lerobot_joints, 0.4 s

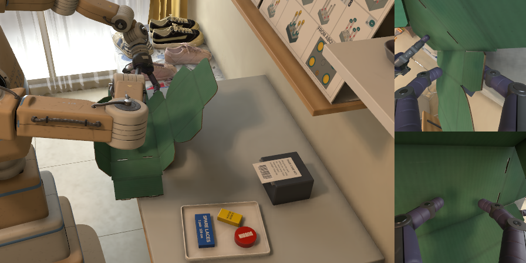R joints 83 23 -100 104 -50 -15 87, 391 -42 882, 17 44 -88, 19 87 46, 50, tips 0 -33 145, 0 34 147. L joints 74 24 -103 47 -30 57 -2, 490 110 899, -6 -87 -48, 69 31 -65, 53, tips 0 35 146, 0 -35 147. Torso joints 525. Base. Camera 137 -1188 1873, 29 71 -65, 93 -36 2
{"right_j1.pos": 83.1, "right_j2.pos": 23.0, "right_j3.pos": -100.3, "right_j4.pos": 103.7, "right_j5.pos": -50.4, "right_j6.pos": -14.5, "right_j7.pos": 87.3, "right_grip.pos": 40, "right_thumb_x.pos": 0.0, "right_thumb_y.pos": -32.6, "right_thumb_z.pos": 145.1, "right_index_x.pos": 0.0, "right_index_y.pos": 34.5, "right_index_z.pos": 146.5, "left_j1.pos": 74.5, "left_j2.pos": 24.5, "left_j3.pos": -103.5, "left_j4.pos": 46.8, "left_j5.pos": -30.1, "left_j6.pos": 57.1, "left_j7.pos": -1.5, "left_grip.pos": 42, "left_thumb_x.pos": 0.0, "left_thumb_y.pos": 35.1, "left_thumb_z.pos": 146.5, "left_index_x.pos": 0.0, "left_index_y.pos": -34.5, "left_index_z.pos": 146.8, "t1.pos": 525.4, "forward.pos": 0.0, "left.pos": 0.0, "turn_left.pos": 0.0}

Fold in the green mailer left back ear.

{"right_j1.pos": 82.0, "right_j2.pos": 23.5, "right_j3.pos": -100.8, "right_j4.pos": 103.5, "right_j5.pos": -49.3, "right_j6.pos": -15.0, "right_j7.pos": 86.2, "right_grip.pos": 57, "right_thumb_x.pos": 0.0, "right_thumb_y.pos": -53.7, "right_thumb_z.pos": 146.8, "right_index_x.pos": 0.0, "right_index_y.pos": 34.2, "right_index_z.pos": 146.9, "left_j1.pos": 75.3, "left_j2.pos": 33.6, "left_j3.pos": -94.9, "left_j4.pos": 71.5, "left_j5.pos": -37.2, "left_j6.pos": 40.6, "left_j7.pos": 10.4, "left_grip.pos": 42, "left_thumb_x.pos": 0.0, "left_thumb_y.pos": 35.1, "left_thumb_z.pos": 146.5, "left_index_x.pos": 0.0, "left_index_y.pos": -34.0, "left_index_z.pos": 146.9, "t1.pos": 524.8, "forward.pos": 0.0, "left.pos": -0.1, "turn_left.pos": 0.0}
